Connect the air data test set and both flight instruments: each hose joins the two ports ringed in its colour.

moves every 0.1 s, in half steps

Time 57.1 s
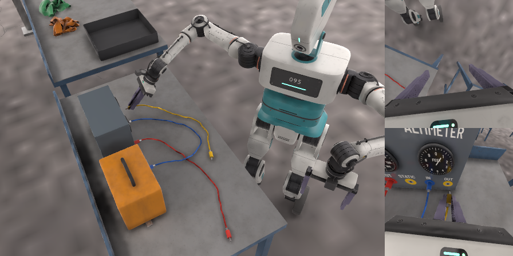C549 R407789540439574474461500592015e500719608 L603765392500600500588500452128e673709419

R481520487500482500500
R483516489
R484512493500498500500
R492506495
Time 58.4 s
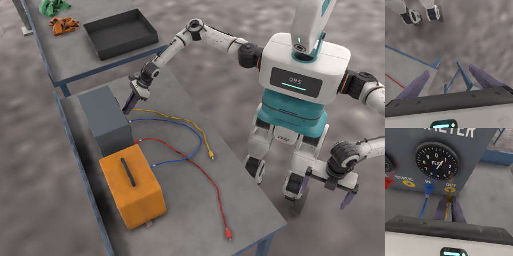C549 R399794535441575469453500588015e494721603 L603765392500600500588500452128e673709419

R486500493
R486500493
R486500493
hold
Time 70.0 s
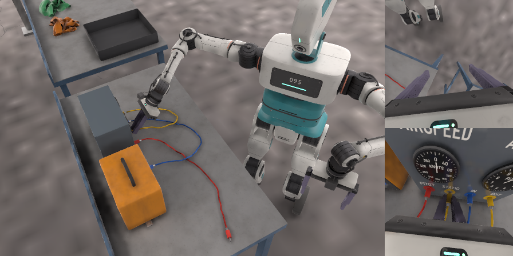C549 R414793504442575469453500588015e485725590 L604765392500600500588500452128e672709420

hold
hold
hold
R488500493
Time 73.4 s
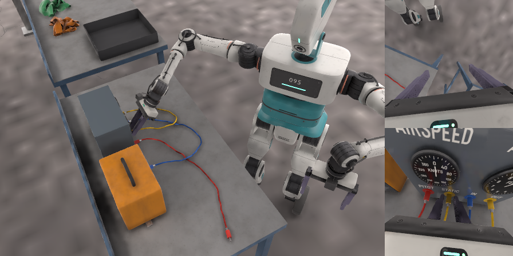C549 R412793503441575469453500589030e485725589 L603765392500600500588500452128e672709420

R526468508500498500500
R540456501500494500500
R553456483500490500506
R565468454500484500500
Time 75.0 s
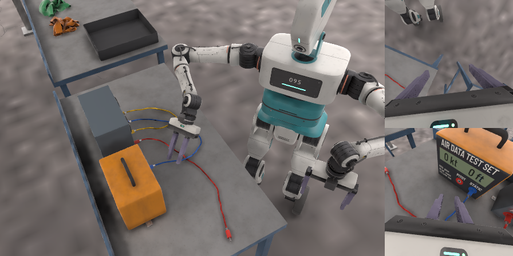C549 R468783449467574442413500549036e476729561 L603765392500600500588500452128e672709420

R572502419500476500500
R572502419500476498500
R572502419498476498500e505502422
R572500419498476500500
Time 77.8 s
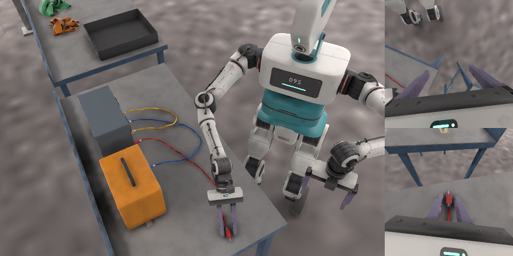C549 R521805378507574433401500489036e503743496 L603765392500600500588500452128e672709420

R500502498
hold
R500500500
hold
R500500500500500500464
hold
R500500500
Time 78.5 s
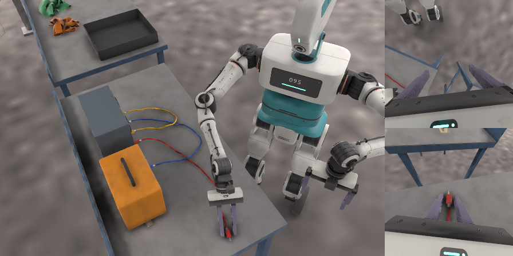C549 R521805377507574433401500489036e503743495 L603765392500600500588500452128e672709420

hold
hold
hold
R498498502
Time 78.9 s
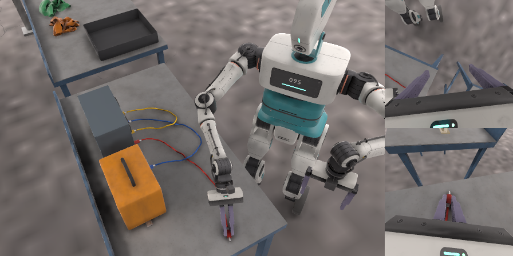C549 R521805378507574433401500489015e503743495 L603765392500600500588500452128e672709420

R493484508500504500500e488484505
R487468515500508500500
R474454526500516500500
R463450538500524500500
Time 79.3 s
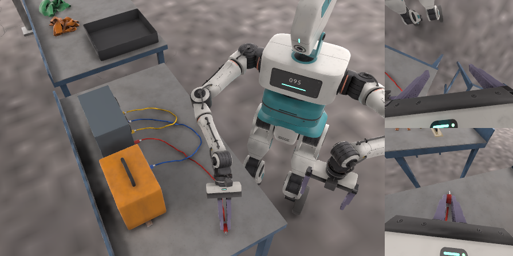C549 R518799381502574433400499496015e498739499 L604765392500600500588500452128e672709420

R450454553500530500500
R441462566500534498500
R435472572500538498500
R433482574502538500500
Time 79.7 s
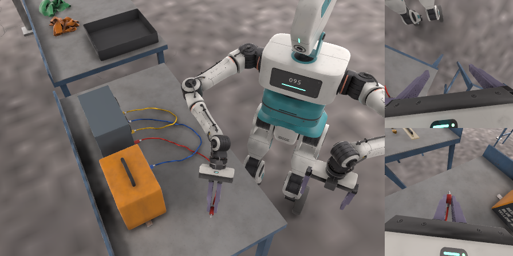C549 R505790395485574434402500522015e489735509 L603765392500600500588500452128e672709420

R433488576502536500500
R433490578502536500500
R433492578500538500500
R433492578500538500500
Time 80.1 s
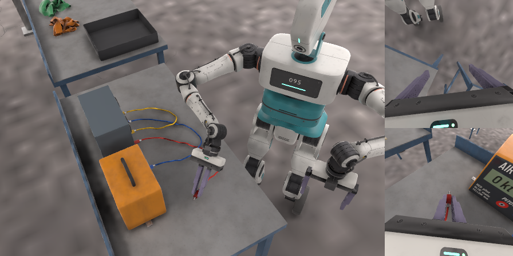C549 R489787414465574442414500551015e482734520 L603765392500600500588500452128e672709420

R433492578502536500500
R433492578502536500500
R433492578500538500500e485486541
R433496578502538500500
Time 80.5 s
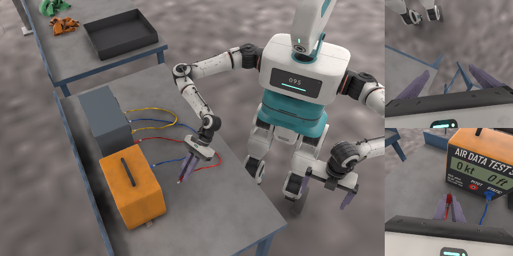C549 R474785432451574454432500573015e478732531 L603765392500600500588500452128e672709420

R426504565502536500500
R422518551500536498500
R430528525500530500500
R446530500500520502500
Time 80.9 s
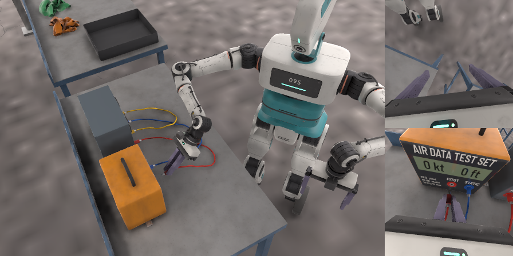C549 R459789440442574466450501587015e477733535 L603765392500600500588500452128e672709420

R465528490500510500500
R479520489
R488510493
R496504498
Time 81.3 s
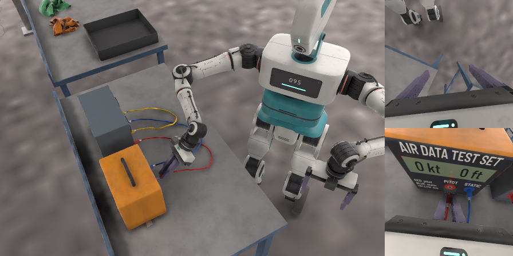C549 R454793438441574469454501589015e478735532 L603765392500600500588500452128e672709420

hold
R500500500
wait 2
R494500496
R490500493
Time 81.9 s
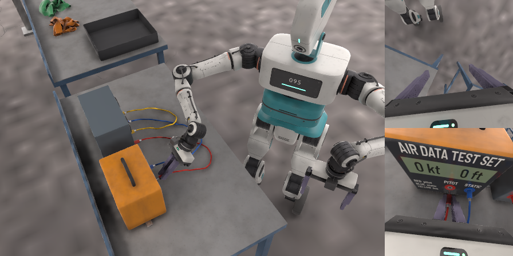C549 R453793438441574469454501589015e478735532 L603765392500600500588500452128e672709420

R487500491
R483500491
R485500491
R486500493
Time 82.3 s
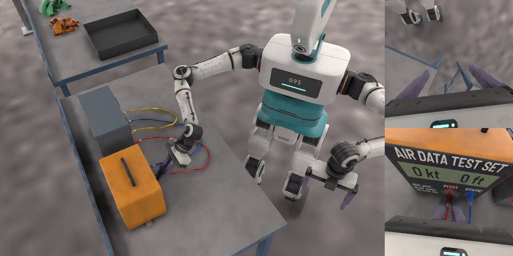C549 R449794436441574469454500589015e479735531 L603765392500600500588500452128e672709420

R486498493
R487500491
R488500493500500502500
R488500493
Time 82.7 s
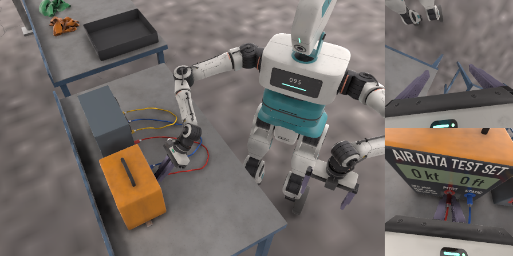C549 R449793436441575470454500589015e479735530 L604765392500600500588500452128e672709420

hold
hold
R484500493
R477498490498500504500
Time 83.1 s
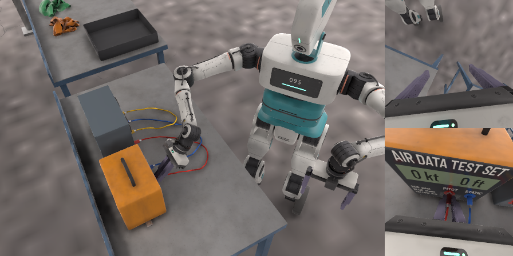C549 R448793435441575470454500589015e479735530 L604765392500600500588500452128e672709420

R471498490496500506500
R463498489
R457496487495500508500
R451496487493500510500
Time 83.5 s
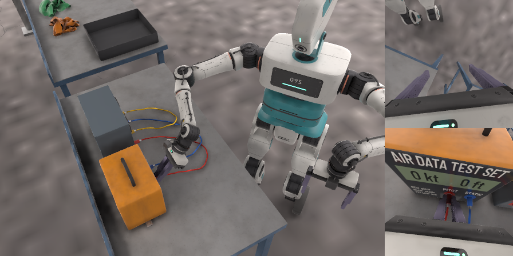C549 R447793435442575469453500588015e479735530 L604765392500600500588500452128e673709420

hold
hold
R472496492495502508500
R484498495498502506500
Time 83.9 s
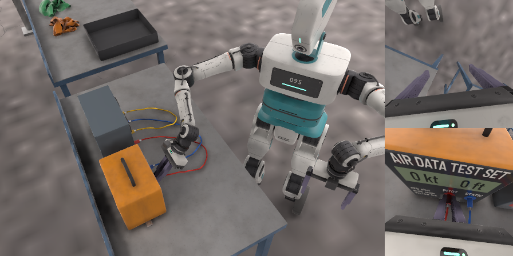C549 R447793435442575469453500588015e479735530 L604765392500600500588500452128e673709420

R496500498498502504500
R502500500498502502500
R504500502
hold
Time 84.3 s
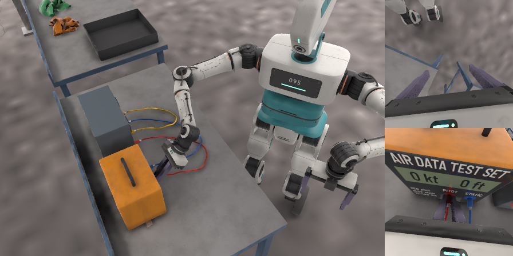C549 R447793435441574469454500589015e479735530 L603765392500600500588500452128e672709419

hold
R500498500500500500500
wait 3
R502498500500500500515
hold
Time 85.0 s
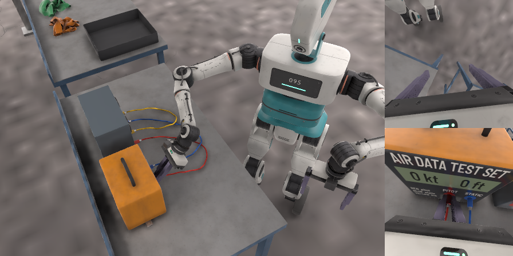C549 R447793435441574469454500589015e479735530 L603765392500600500588500452128e672709420

hold
hold
R504496502
R514484507
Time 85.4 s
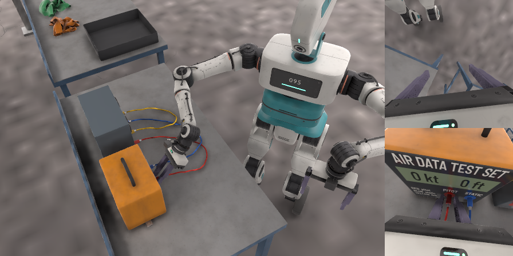C549 R447793435441574469454500589030e479735530 L603765392500600500588500452128e672709420

R523468512
R533454518
R543446523500502500540
R556442530502502500540
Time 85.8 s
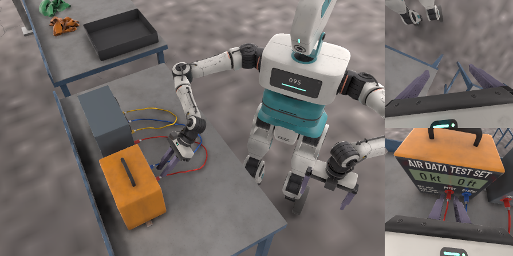C549 R453785438441574469454501589030e478732533 L603765392500600500588500452128e672709420

R564442532502500500540
R568446537500500500540
R566452534500500500540
R554460530502500500540
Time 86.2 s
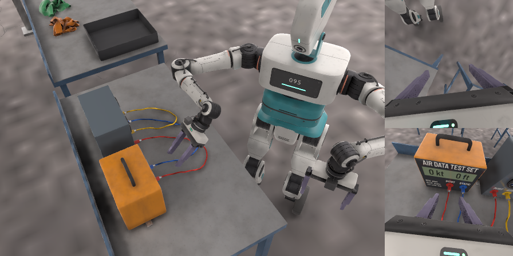C549 R467773445440574468454501589064e477728535 L604765392500600500588500452128e672709420

R543470523502502498540
R529480514500502498540
R517488509500500500540
R508494505502500500519
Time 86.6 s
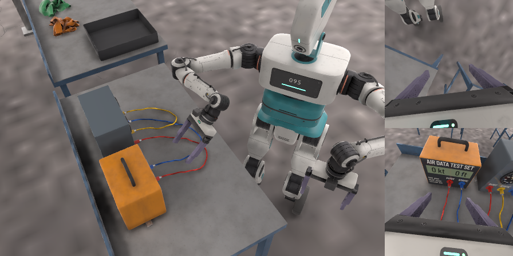C549 R476766450440574469454501589110e477726535 L603765392500600500588500452128e672709420

hold
hold
hold
hold
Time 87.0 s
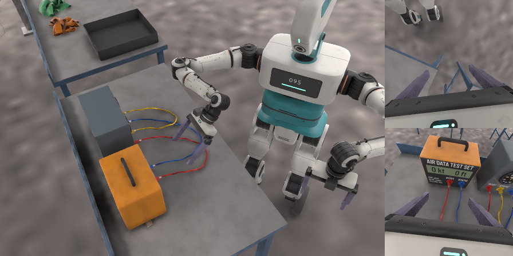C549 R476766450440574469454500589128e477725534 L603765392500600500588500452128e672709420

hold
hold
hold
hold
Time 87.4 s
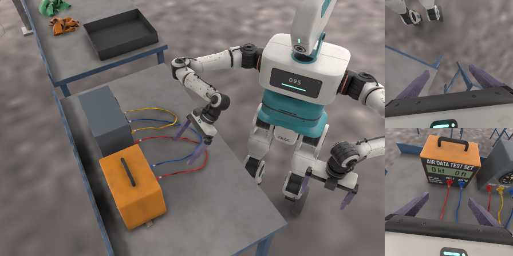C549 R476766450440574469454500589128e477726534 L603765392500600500588500452128e672709420

hold
hold
hold
hold
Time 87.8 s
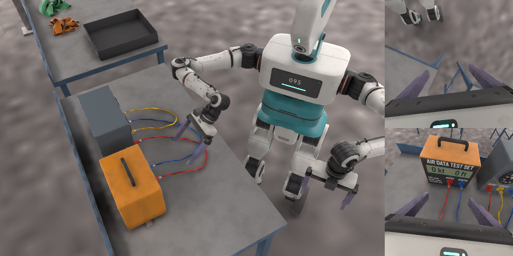C549 R476766450440574469454500589128e477726534 L603765392500600500588500452128e672709420

done
